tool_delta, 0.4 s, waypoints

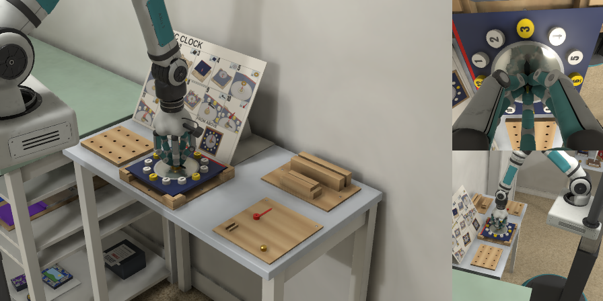R -144 866 1479, 1 100 0, -98 1 19, 10, tips 0 -13 146, 13 -4 146, 8 10 145, -7 11 146, -12 -4 146. Base. Camera 923, -1 49 87, 100 1 0

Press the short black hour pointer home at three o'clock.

R501501505500500500499t500499500 B500500500
